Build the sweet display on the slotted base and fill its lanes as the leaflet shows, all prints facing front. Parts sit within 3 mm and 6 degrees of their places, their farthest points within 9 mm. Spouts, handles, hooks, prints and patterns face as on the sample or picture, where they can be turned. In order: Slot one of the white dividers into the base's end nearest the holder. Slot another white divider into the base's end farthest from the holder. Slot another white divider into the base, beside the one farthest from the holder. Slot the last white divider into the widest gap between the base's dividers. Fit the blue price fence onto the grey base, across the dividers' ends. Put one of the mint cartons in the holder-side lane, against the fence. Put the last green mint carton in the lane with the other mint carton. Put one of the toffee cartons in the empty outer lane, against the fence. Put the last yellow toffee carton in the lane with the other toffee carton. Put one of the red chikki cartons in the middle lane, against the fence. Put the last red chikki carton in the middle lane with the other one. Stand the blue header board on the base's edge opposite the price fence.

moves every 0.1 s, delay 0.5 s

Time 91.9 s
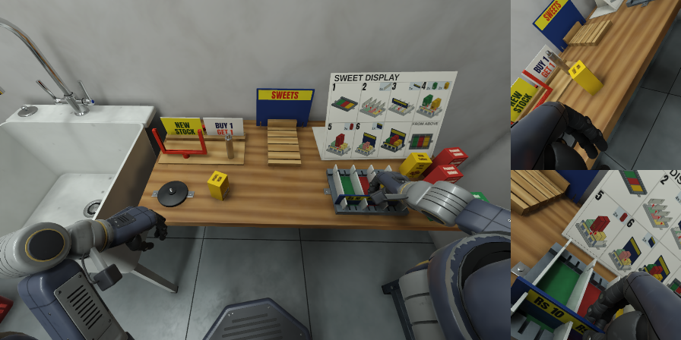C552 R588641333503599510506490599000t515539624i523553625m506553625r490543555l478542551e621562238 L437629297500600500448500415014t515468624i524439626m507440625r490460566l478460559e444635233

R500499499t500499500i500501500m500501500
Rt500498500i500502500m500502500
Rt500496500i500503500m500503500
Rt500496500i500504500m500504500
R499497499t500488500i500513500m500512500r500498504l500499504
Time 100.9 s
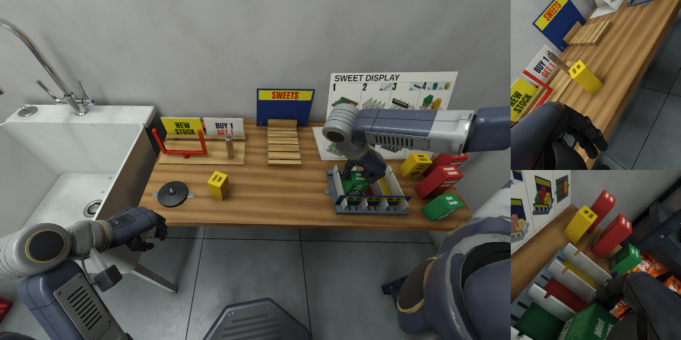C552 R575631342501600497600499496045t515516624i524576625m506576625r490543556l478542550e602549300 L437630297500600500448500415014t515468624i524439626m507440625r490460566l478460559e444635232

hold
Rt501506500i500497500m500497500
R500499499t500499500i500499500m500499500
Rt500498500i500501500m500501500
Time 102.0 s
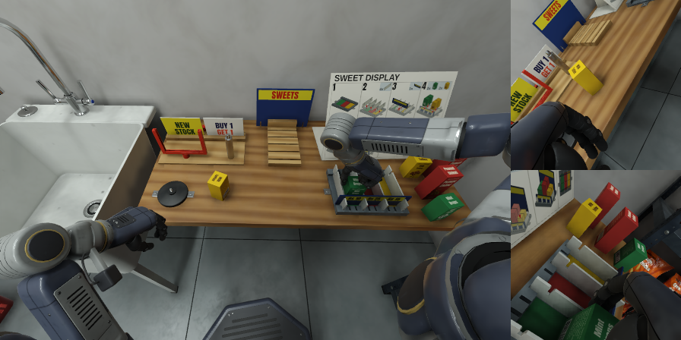C552 R575634342500600497600500497050t515513624i524578625m506578625r490543556l478542550e602551301 L437630297500600500448500415014t515468624i524439626m507440625r490460566l478460559e444635232

R553494485501495500500r500500502l501499504
R554501484501495500500r500500502
R553504485501495500500r500500502e517495454
R553505485500495500500r500500502l500500501e513494455
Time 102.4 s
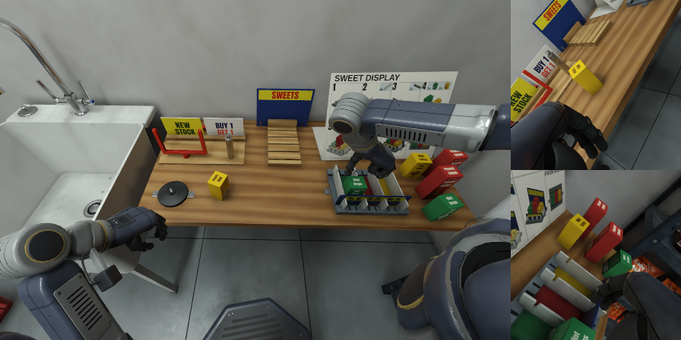C552 R577621341500600497600500497069t515505624i524589625m506589625r490540560l478540555e604546297 L437630297500600500448500415014t515468624i524439626m507440625r490460566l478460559e444635232

R553504485500495500500r500500502e510497456
R554504485501495500500r500500502e507500458
R552506485501495499500e504500464
R546508486501495499500e502502471
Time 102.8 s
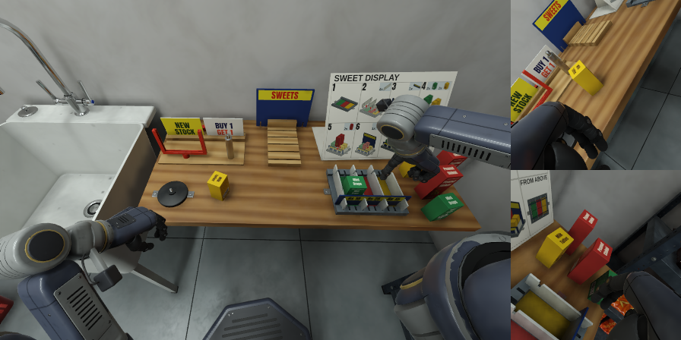C552 R600619335500600499600500505071t515504624i524590625m506590625r490540563l479539559e615544277 L437630297500600500448500415014t515468624i524439626m507440625r490460566l478460559e444635232

R532510490501497500500
R518511494501498500500
R508507498
hold
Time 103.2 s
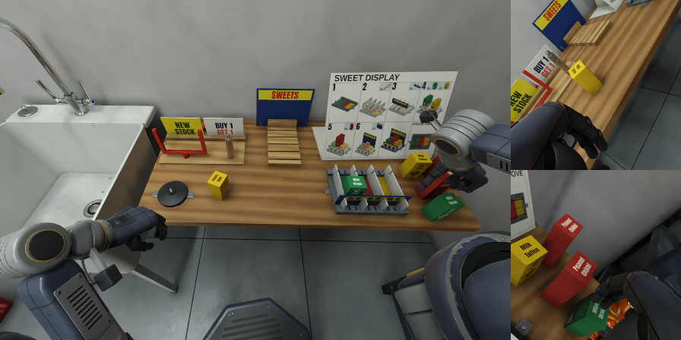C552 R622621329500600499599501512071t515504624i524590625m506590625r490540565l479539559e620542257 L437630297500600500448500415014t515468624i524439626m507440625r490460566l478460559e444635232

R499498499
hold
hold
hold
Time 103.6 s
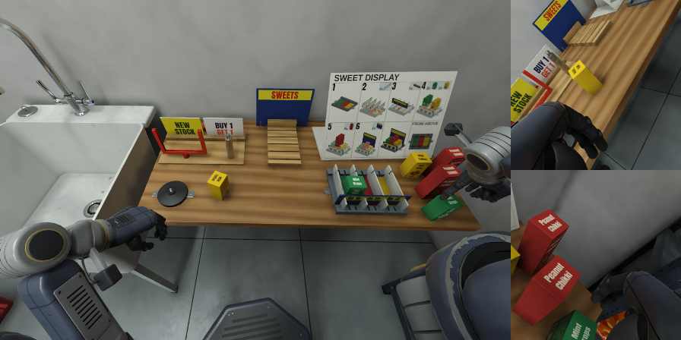C552 R637626325499600500598501518071t515504624i524590625m506590625r490540566l479539559e621545247 L437629297500600500448500415014t515468624i524439626m507440625r490460566l478460559e444635233

R499506499500499500500t500505500i500495500m500495500
R498513499500498500500
R498518499500498500500t500505500i500495500m500495500
R498519498t500505500i500495500m500495500
R498517498500499500500t500505500i500495500m500495500e501509505
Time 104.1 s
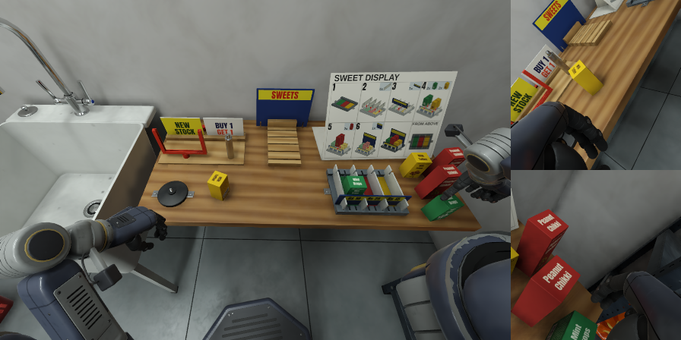C552 R638626325500600500598500518071t515504624i524590625m506590625r490540566l479539559e621545247 L437629297500600500448500415014t515468624i524439626m507440625r490460566l478460559e444635233

R499513499t500504500i500495500m500495500
R499506499t500504500i500495500m500495500
R499501499t500504500i500495500m500495500
Rt500504500i500495500m500495500
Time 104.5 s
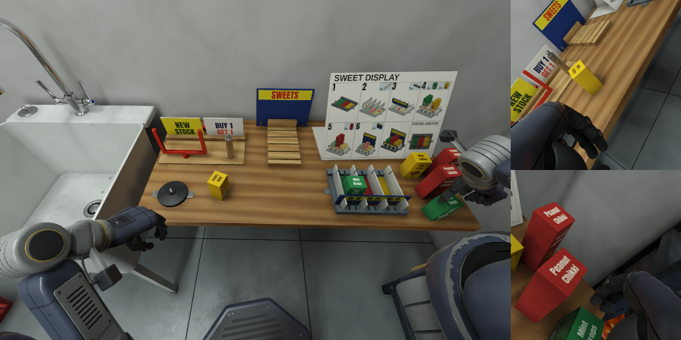C552 R637631325500600500598500520062t515508624i524585625m506585625r490540566l479539559e621549248 L437629297500600500448500415014t515468624i524439626m507440625r490460566l478460559e444635233

Rt500499500i500499500m500498500
R499499499t500504500i500499500
Rt501509499i499497500m500497499r500500498l500501498
R499497499t501513498i499495499m500495498r500500497l501500497
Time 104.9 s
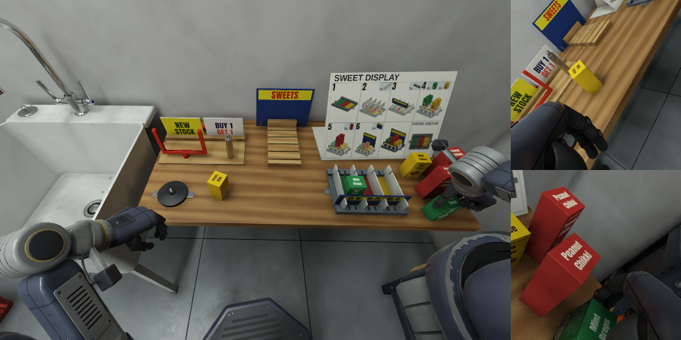C552 R637637325500600500598500521051t515513624i524579625m506579626r490540566l479539559e622552249 L437629297500600500448500415014t515468624i524439626m507440625r490460566l478460559e444635233

R500488499l501501497
R499476499t500512499i500493499m500493499r500500497l501501497
R493466499m500493499r500500497e497480495
R485461500500501500500l500500498e495474500
R468466501500503500500r500500497l500500498
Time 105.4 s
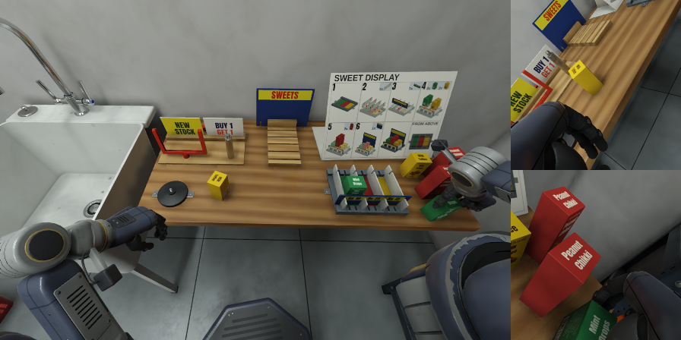C552 R637637325500600500598500521047t515515624i524577626m506576626r490540565l479539559e622552249 L437630297500600500448500415014t515468624i524439626m507440625r490460566l478460559e444635233

R451475503500505500500e498493517
R444483506500506500500t501513498r500501497l500501498e500504527
R442487509500506500500e499507537
R443489514500506500500e494505548
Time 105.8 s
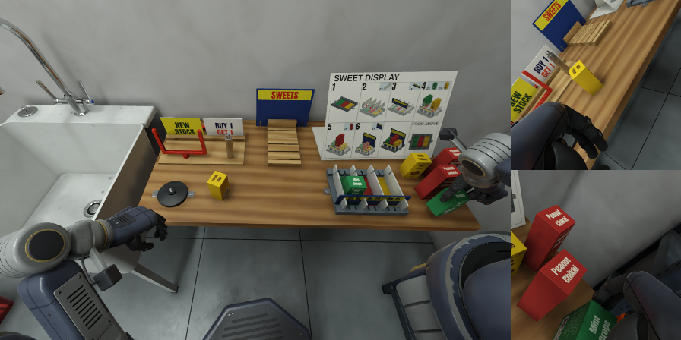C552 R635626325500600500598500521045t515516625i524576625m506576626r490540561l479540555e621547247 L437630297500600500447500415014t515468624i524439626m507440625r490460566l478460559e444635233

R445489520500506500500t501512498r499501499l500501499e488502555
R448489528500506500500
R452489534500506501500
R456491536500505501500r500501499l500500499
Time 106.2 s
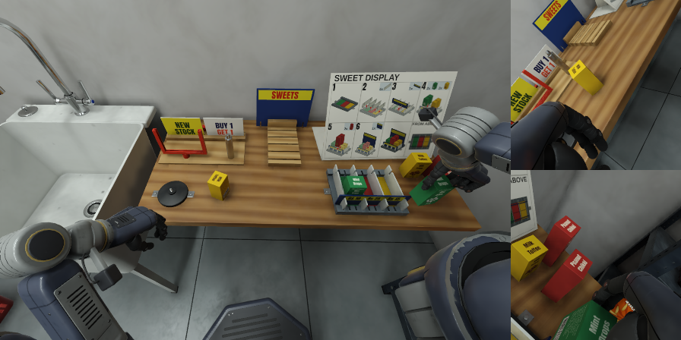C552 R614616328500600500599500513045t515516625i524575625m506576626r490541558l479541553e620542254 L437630297500600500448500415014t515468624i524439626m507440625r490460566l478460559e444635233

R460493535500505500500
R470499526500504500500e473503536
R482505516500502500500e482501521
R493504507
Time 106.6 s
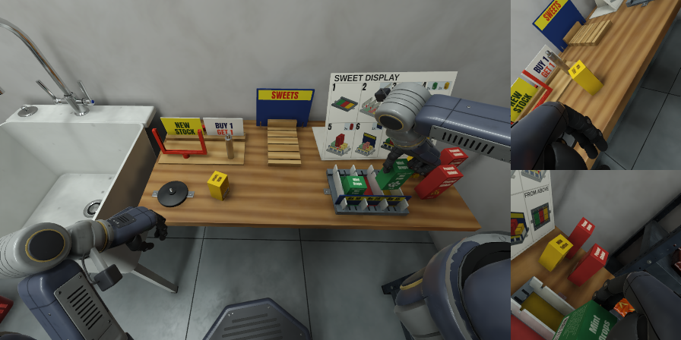C552 R591611338500600500600500504045t515516624i524575625m506576626r490542557l478542552e615544277 L437630297500600500448500415014t515468624i524439626m507440625r490460566l478460559e444635232

hold
hold
hold
R499507499e497496502
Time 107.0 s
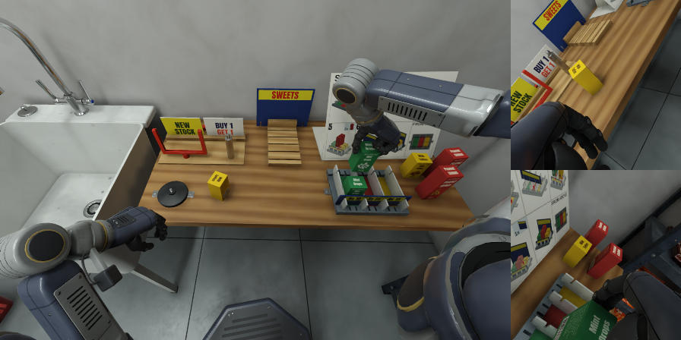C552 R576610352500600500600500497045t515516624i524575625m506576626r490542556l478542551e603546297 L437630297500600500448500415014t515468624i524439626m507440625r490460566l478460559e444635232

R499516498e495496504
R499522498499500499500e495503506
R499527497
R500530497
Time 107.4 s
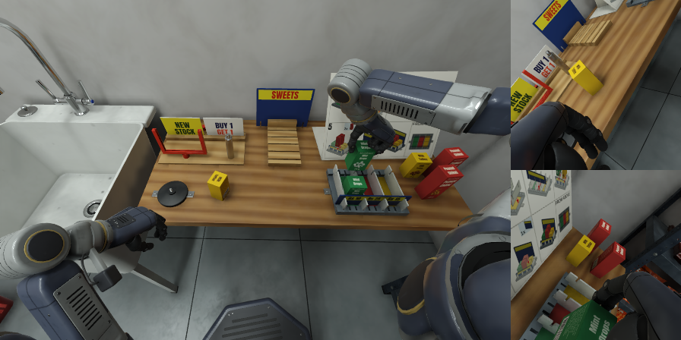C552 R575611353500600500600500497045t515516624i524575625m506576626r490542556l478542551e601546300 L437629297500600501448500415014t515468624i524439626m507440625r490460566l478460559e444635232

R500530496
R499526496
R499522497e497511504
R500515498
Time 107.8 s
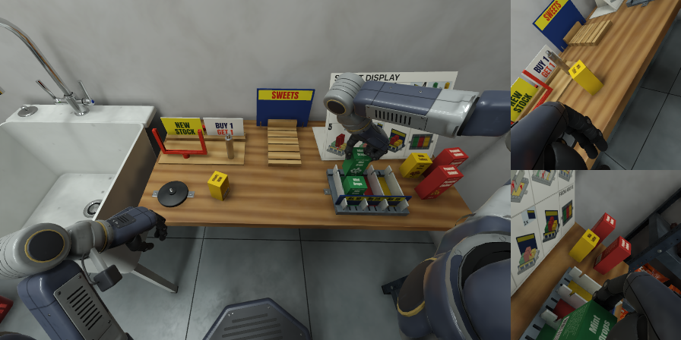C552 R575619353501600499600499497045t515516624i524575625m506576626r490542556l478542551e600546301 L437630297500600500448500415014t515468624i524439626m507440625r490460566l478460559e444635232

R500508499
R499503499
hold
hold
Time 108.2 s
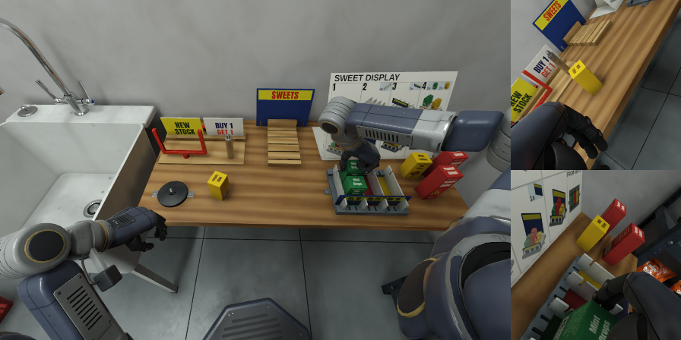C552 R575632352501600498600499497045t515516624i524575625m506576626r490542556l478542551e600554303 L437630297500600500448500415014t515468624i524439626m507440625r490460566l478460559e444635232

Rt501509499i499495499m500495499r500501500
R499499499t500503500i500498500m500498500r500501500
Rt500499500i500501500m500501500r500499500
R499497499t500498500i500502500m500502500r500499500
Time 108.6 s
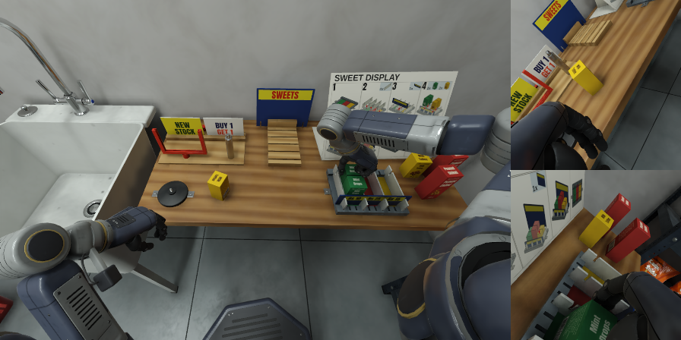C552 R575635352501600499600499497045t515516624i524576625m506576626r490542556l478542551e599556304 L437629297500600501448500415014t515468624i524439626m507440625r490460566l478460559e444635232

R500488499t500497500i500503500m500503500
R500477499t500496500i500504500m500504500
R503466499500498500500t500492500i500509500m500509500r500500503l500498504e503479494
R508461501499494500500t500495500r500499504l500499503e505473490
R521470504498484500500r500499507l501498506e515482480
R534484508497474500500l501499503e525497470
R542495510496469499500r500499504e526499465
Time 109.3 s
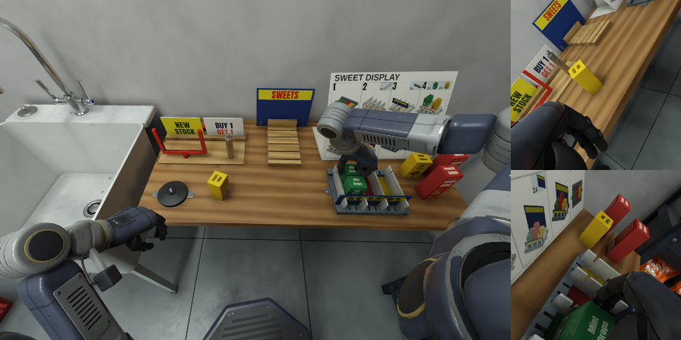C552 R575633352501600499600499497050t515513624i524578625m506578626r490542556l478542551e599555303 L437629297500600500448500415014t515468624i524439626m507440625r490460566l478460559e444635232

R544501510496467498500r500500502l500500502e522497465
R543503510497467498500r500500502e520498464
R542504509497467498500r500500502e517499465
R542504509497467497500l500500502e514501467
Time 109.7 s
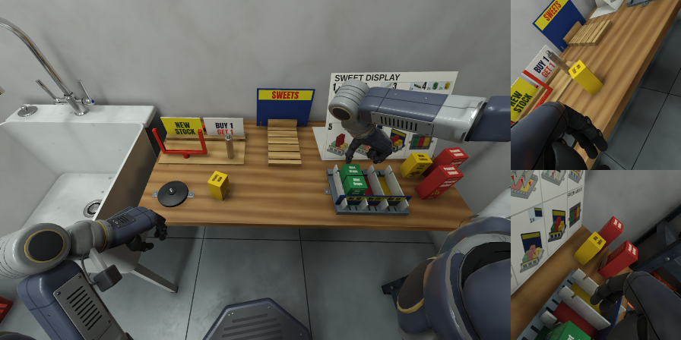C552 R580619353501600497600499510064t515507624i524586625m506587626r490541560l478540554e604546298 L437630297500600500448500415014t515468624i524439626m507440625r490460566l478460559e445635232

R542504509498467497500e511504472
R541505509498468497500
R540504509499469497500l501500500
R537505508500471497500
